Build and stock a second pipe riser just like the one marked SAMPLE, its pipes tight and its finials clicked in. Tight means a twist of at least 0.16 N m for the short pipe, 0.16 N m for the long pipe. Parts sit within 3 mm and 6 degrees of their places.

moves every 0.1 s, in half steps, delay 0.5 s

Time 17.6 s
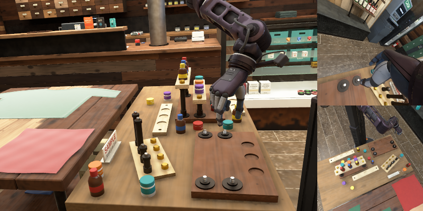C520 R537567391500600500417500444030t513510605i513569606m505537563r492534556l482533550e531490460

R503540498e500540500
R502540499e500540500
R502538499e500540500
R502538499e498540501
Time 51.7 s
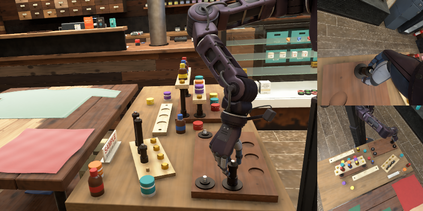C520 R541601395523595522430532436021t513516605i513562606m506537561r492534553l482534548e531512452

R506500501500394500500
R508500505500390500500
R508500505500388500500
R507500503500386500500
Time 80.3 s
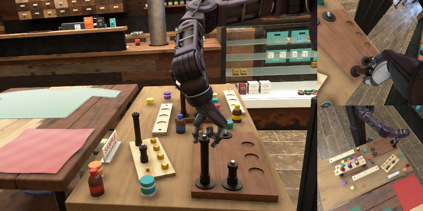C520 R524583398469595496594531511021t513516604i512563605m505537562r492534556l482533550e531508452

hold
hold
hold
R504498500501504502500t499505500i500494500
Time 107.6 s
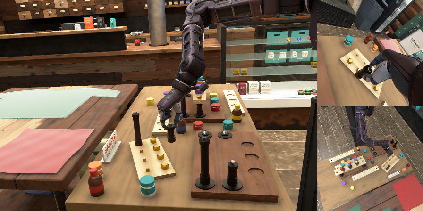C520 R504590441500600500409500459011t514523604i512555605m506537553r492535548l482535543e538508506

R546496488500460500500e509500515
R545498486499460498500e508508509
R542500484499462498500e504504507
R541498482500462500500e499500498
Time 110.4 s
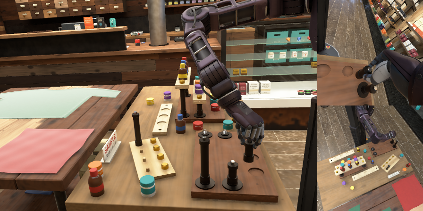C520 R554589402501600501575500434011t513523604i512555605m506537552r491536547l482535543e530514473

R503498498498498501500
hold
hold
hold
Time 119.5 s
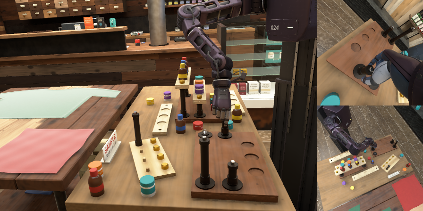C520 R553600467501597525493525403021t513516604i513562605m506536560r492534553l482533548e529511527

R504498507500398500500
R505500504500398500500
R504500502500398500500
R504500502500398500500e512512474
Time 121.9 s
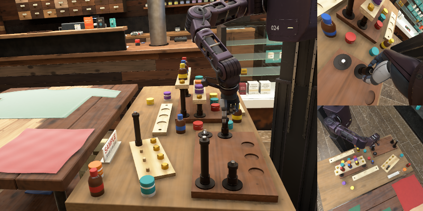C520 R553600467489595470532532589014t513520604i513558606m506536562r492534555l482533550e536513509

R504498495500614500500i501488496r500500498e487500529
R503498493500614500500t502513497i502487496m500500497r500500498l501501498
R503500493500614500500t502513497i502486496r500500498e487494532
R501500494498614501500t502514496m500500497r500500498l500500498
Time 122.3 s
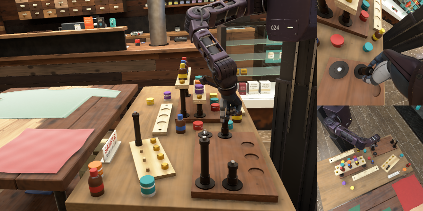C520 R553600467478595478567532568013t512520604i513555605m506536562r492534555l482533550e535514510

R500498493498614501500t502515496i502485495m500500497r500500498l500500498e489480521
R499500494500616500500t502517495i503483494r500500498e490484522
R500500496500614500500m500500498r500500498l500500498e491506531
R498498497500616500500m500501498r500500498e493528542
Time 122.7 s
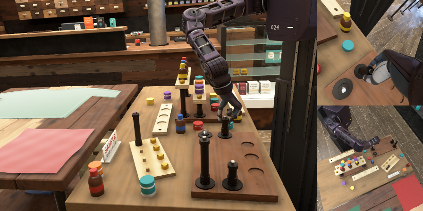C520 R553600466469595502595531498011t512522604i513555605m506537558r492534552l483533547e533515516

R496500498500616500500r500501498l500501498
R496500498500616500500
R497500499501616502500
R496500500501618502500
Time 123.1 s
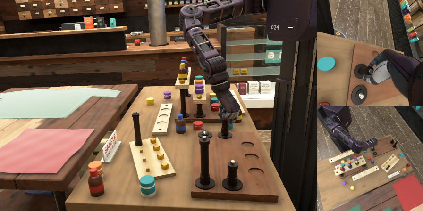C520 R553600466479595524563532429011t512522604i513555605m506537555r492534550l482534545e531512521

R497500502500616500500t503517495m500500499r500501499l500501500e510532501
R498500504500616500500e509520488
R499500503501614502500e506498468
R499500503501614502500e503474448
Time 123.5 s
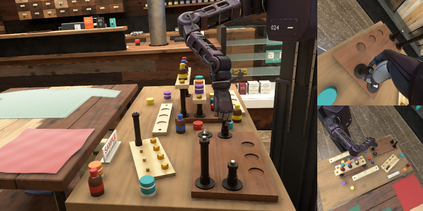C520 R553600466504595532491532406012t512522604i514555605m506538553r492535548l482534543e530518529

R500500504500616500500e505456436
R501498506500616500500e508450434
R503498505503612501500e511454439
R502498503503592501500e511476458
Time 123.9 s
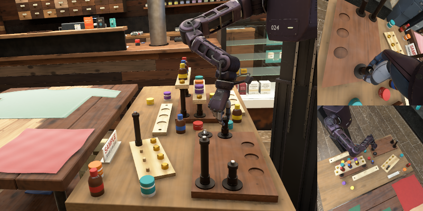C520 R553600466526595519424532443012t512522604i514555605m506538553r492536547l482535543e532525530

R502498503500568500500
R501498502500538500500
hold
hold
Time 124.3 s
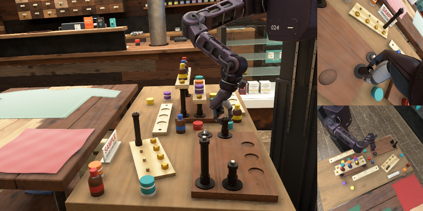C520 R552600466531595493407532517012t512522604i514554605m506538552r492536547l482535543e533518518

R502498499500494500500t503514496i501488496
R502498499500484500500t501505499i500496499
R502498499500464500500t500499500i500501500e497486499
R501498497500440500500t500497500i501503500
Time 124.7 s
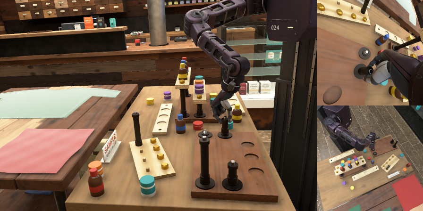C520 R552600466526595482422531554012t512521604i514554605m506538552r492536547l482535543e535517513

R500500496500414500500t499495500i501505500e493474504
R501500494499396498500t499495500i500506500m500499504r500500501l500498502
R504500495499388498500t499497500i499505500m500499505r500498505l500499502
R505498497500386500500t500499500r500499504l500499504e485502537
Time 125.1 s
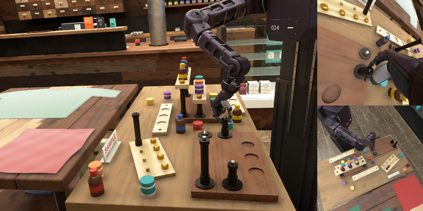C520 R552600466527595485418531547013t513521604i513555605m506538552r492536547l482535543e535516513

R505498497500386500500t500501500i499501500m500500505l500499502e485514547
R505500497500388500500m500500505r500500502l501498503e489506535
R505500497500388500500l501499503e491494527
R507498496500386500500l501500503e493498523
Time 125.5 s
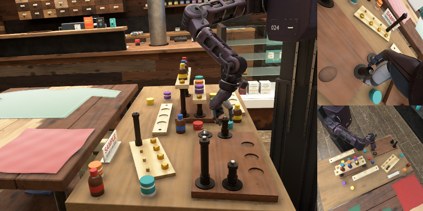C520 R552600466532595504406532489020t513516605i514561605m506537554r492536548l482534544e533512514

R508498497500386500500r500500502l500500502e496504517
R507500500500386500500
R506500501500392500500
R504498500498398501500m499500501r500500501
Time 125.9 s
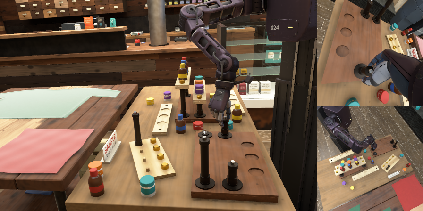C520 R553600466519595526443532424021t512516605i513562605m506536561r492535552l482533547e531512521

R506498499500398500500e504508491
R506500501500396500500
R504500507500394500500r500499501
R504498507500390500500
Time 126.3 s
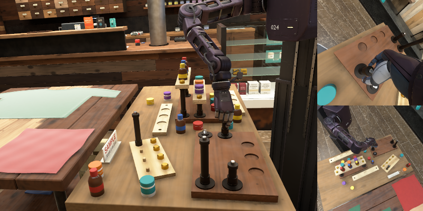C520 R553600466495595532516532407020t512516605i513562605m506537562r492534554l482532550e530510523

R505500504500386500500
R504500502500386500500e513512471
R502500503500384500500
R500498504500386500500
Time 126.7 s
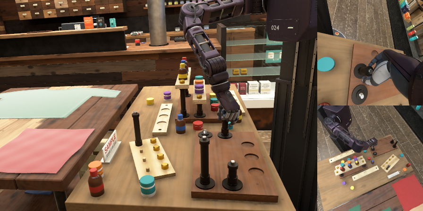C520 R553600466475595520574532441020t512516605i513562605m505536562r492534555l482532550e531510520

R500500504501386502500
R499500503501386502500
R498500501500398500500
R498498501500422500500e508488479
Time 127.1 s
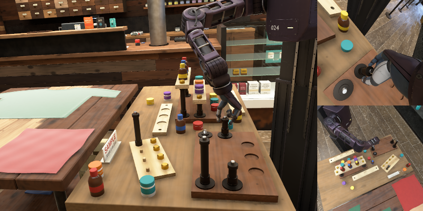C520 R553600467469595495594531513020t512516605i513562605m505536562r492533556l482532550e532515517

R500498500501450502500
R502498499501478502500
R503500501500494500500
hold
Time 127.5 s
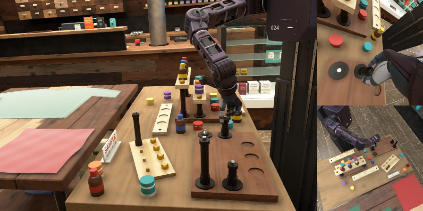C520 R553600467482595474555531577020t512516605i513562605m505536562r492533556l482532550e535515511

R502500499
Rt500505500i500496500
R503500498500502500500
R504500500500504500500t500505500i500496500
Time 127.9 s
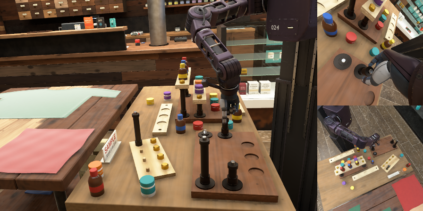C520 R553600467490595470529531590020t512516605i513562605m505536562r492533556l482532550e536514508

R503500501500506500500t500505500i500496500
R503500501500512500500t500499500i500496500
R504500500500528500500t500499500i500496500
R504500500500548500500t500501500i499499500
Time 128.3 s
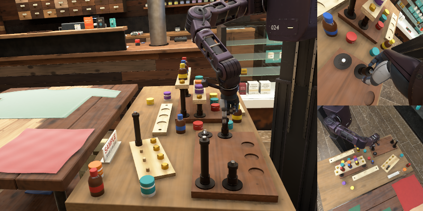C520 R553600467491595470529531590018t513518605i513561605m505536562r492533556l482532550e536514508

R503498498500576500500t501510498i500495499m500500499r500500499
R505498497500600500500t501516496i501488496m501500497r500500498l501501498e490506522
R507500496500612500500t502520494i502483494r500500497
R505500497500616500500m500500497
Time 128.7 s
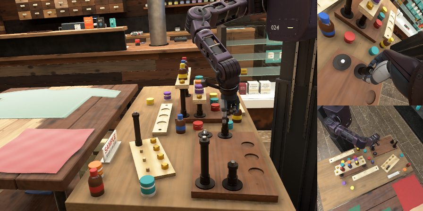C520 R553600467489595470533531589014t512521605i513557605m505536562r492533556l482532550e536514509

R504500495498616501500t503516496i502486496m500500497r500500498l500500498e486494530
R503498493498614501500t503514497i502488497r500500498l500500498
R501498494500614500500t503516495i502487496m500500497r500500498
R501500494500614500500t504518495i503484495r500500498l500500498
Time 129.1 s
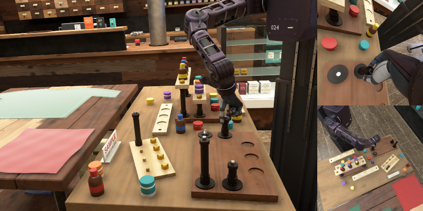C520 R553600466474595482578531554011t511522604i513555605m505536561r492533554l482533549e535516512

R500500496500614500500t503516496i502486496m500500497r500500498e492482517
R500500496500616500500t503514496i502488496r500500498l500500498e492498526
R499500498500616500500t503515496i502486496m500500498r500501498
R499500498500616500500t503517495i502484495m500501498
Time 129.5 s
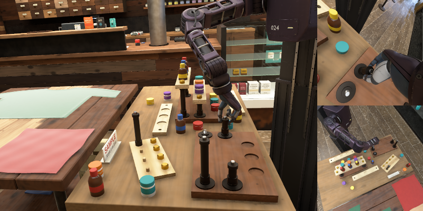C520 R553600466469595507592532478011t511522605i513555605m506537557r492533552l482533546e532515518

R499500498500616500500t504518494i502483494l500501499
R497500499501616502500r499501499
R497500499501616502500
R498500501501616502500e510534501
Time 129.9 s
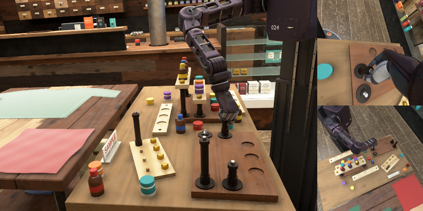C520 R553601466484595527547532418011t512522605i513555605m505537554r492533549l482533545e530513523

R498500501500616500500e510524486
R499500503500616500500e507498465
R500500504503616501500e504472446
R500500504503616501500e506454433
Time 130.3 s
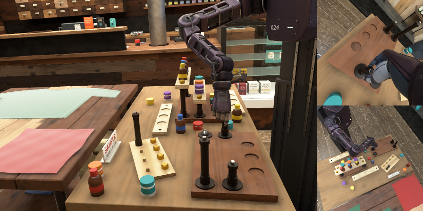C520 R553601466507595531481532407011t512523604i513555605m505538553r492534548l482534544e530520529

R502500503503616501500e511452430
R503500505502614499500i502485495r500501499l500501499e514454435
R502500503502594499500e513478457
R502500503503568501500
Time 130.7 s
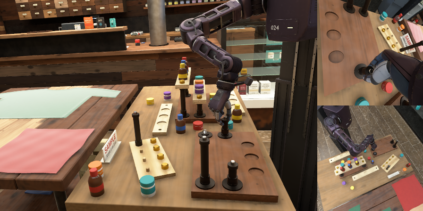C520 R553601466527595516419531450011t512522604i513555605m505538553r491535548l482534543e532525528

R503498501503538501500
R503500501t503516495i502487496r500501500
Rt502511497i501492498
Rt502509498i501494499
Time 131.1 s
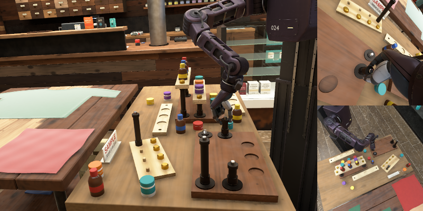C520 R553601466530595488411532533011t512522604i513555605m505538553r491535547l482535543e534516514

hold
R502500499500498500500t501505499i501497499
R500500500500492500500t500501500i500499500
R502500499500476500500t500498500i500502500
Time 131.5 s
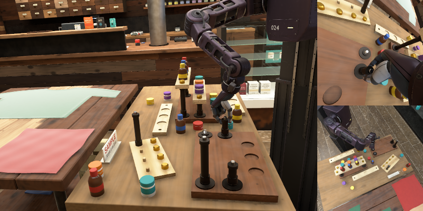C520 R553601466526595483421531553012t512522604i513555605m505538553r492536547l482535542e535516512

R501500497500454500500t500496500i500504500e495482503
R501500497499428498500t500495500i500506500m500499502r500500501l500500501
R501498494500404500500m500500505r500498505l501497503e491470508
R504498495500392500500t500498500m500500505r500499503l500499503
R504498495500388500500m500500505r500498505l501498505e486500535
R504498495500386500500m500500505r500499504e483512548
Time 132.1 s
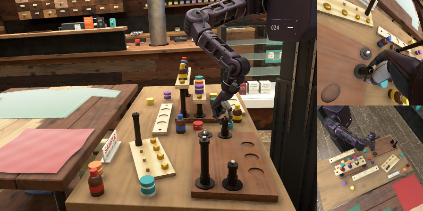C520 R552601466528595486416531544015t513520605i513557605m505538553r492536547l482535542e535516512

R505500497500386500500r500499504l500499503e485510544
R505500497500388500500m500500503r500500502e489502532
R505500497500388500500r500500502l500500501e492500526
R505498497500386500500l500500501e494498520
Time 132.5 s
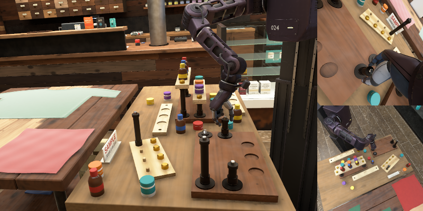C520 R553601466531595504406531489021t512516605i513562605m505537557r492535550l482533545e533511513

R509498499499386498500
R507498500499390498500
R506500499500396500500
R506500499498402501500e506496482
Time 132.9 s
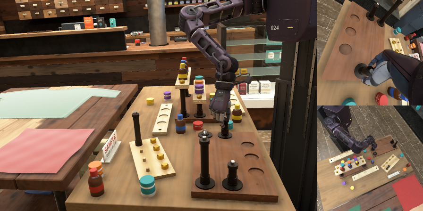C520 R553601466516595528451532419021t512516605i513562605m505537562r492534554l482533549e530513521

R506498501498402501500e500536514
R504498507500398500500
R504500507500390500500
R505500504500386500500
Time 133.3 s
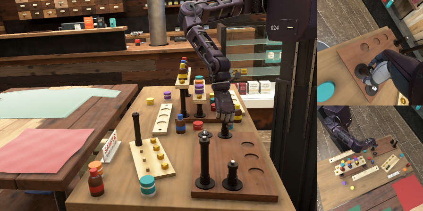C520 R553601466492595531524532408021t512516605i513562605m505537562r492534556l482533550e530509521

R504500502501386502500
R502500503501386502500e513508468
R500500504500386500500
R500498504500386500500e514500465
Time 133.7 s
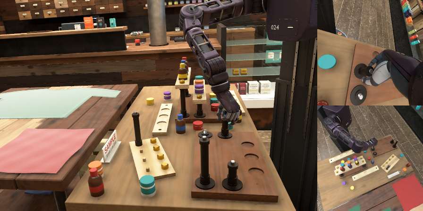C520 R553601466474595518578531446021t512516605i513562605m505537562r492534556l482533550e531512520

R499500503500386500500
R498500501501388502500e513492468
R498500501501408502500
R500498500501430502500
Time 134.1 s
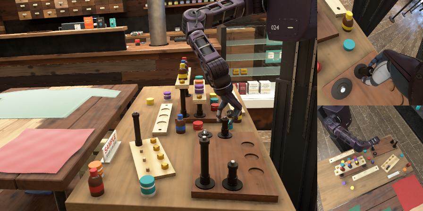C520 R553601467469595496594532511021t512516605i513562605m505537562r492534556l482533550e533516516

R500498500500460500500
hold
R503500501
hold
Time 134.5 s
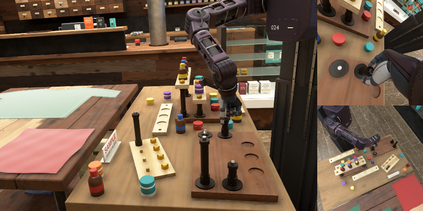C520 R553601467484595473550531581021t512516605i513562605m505537562r492534556l482533550e535515510

hold
R502498499500504500500t500505500i500496500
R503498501500506500500
R503500501500506500500t500505500i500496500
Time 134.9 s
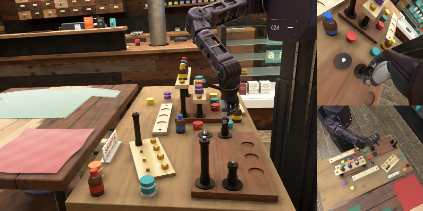C520 R553601467491595470528531591021t512516605i513562605m505537562r492534556l482533550e536514508

R504500500500510500500t500505500i500496500e501496497
R503498498500528500500t501500500i500496500e498494501
R504498500501548502500t500499500i500496500
R506500499500578500500t500502500i500499500
R507500496498600501500t501510498i501493498m500500499r500500499
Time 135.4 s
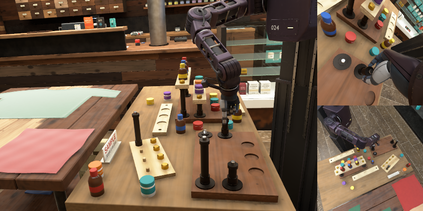C520 R553601467490595470531531590016t512519605i513559605m505537562r492534556l482533550e536514509

R504500495500612500500t502517496i502488496m500500497r500500497l501501498e488508531
R504500495500614500500t503520494i503483494
R502500496500616500500i502484495m500500497e486492530
R502498496498616501500m500500497r500500498l500500498
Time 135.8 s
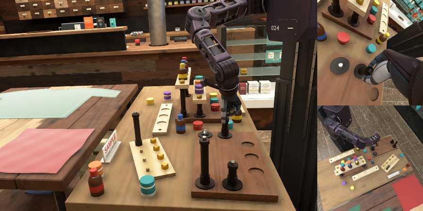C520 R553601467482595474552531579015t512519605i513556605m506537562r492534556l482533550e536514509

R502498496498614501500r500500498
R500498496500614500500t505518495m500500497r500500498l500500498
R500498496500616500500
R501500497500614500500m500500498r500500498l501501498e491502531
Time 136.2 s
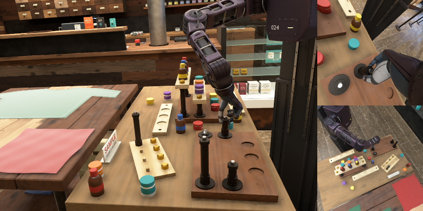C520 R553601466470595491591532527011t511522604i514555605m506537560r492534553l482533548e534516515

R499500498498614501500m500500498r500500498e494528544
R499500498498616501500
R497500499499616503500m500500498r500501498l500500498
R498500501501616502500
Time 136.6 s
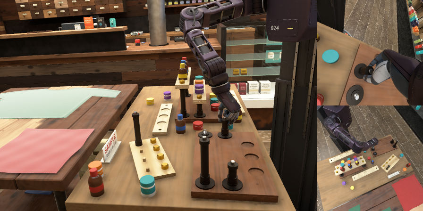C520 R553601466475595520576532443011t511522604i513555605m506537556r492534551l482533546e531514520

R498500501501616502500
R499500503501616502500e510534501
R499500503501616502500m500501499r499501499l500501500e510522486
R499500503501614502500e506498468
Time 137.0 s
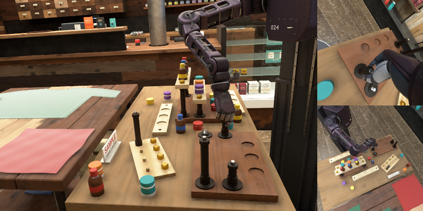C520 R553601466498595531510531406011t511522604i513555605m506537554r492534549l483534544e530517527

R502500503501614502500e503474448
R502500503501614502500e504458434
R502498503503614501500e507452432
R503498505503612501500e513456433
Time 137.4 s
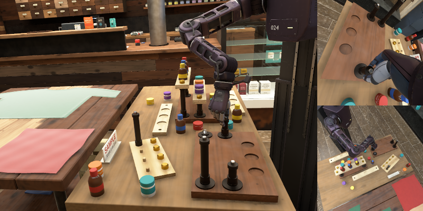C520 R553601466522595523437532429011t512522605i513555605m506537553r492535548l482534543e531526531

R502500503503592501500e511476458
R504498502503568501500e509490473
R503498501502536499500
R502500499500512500500
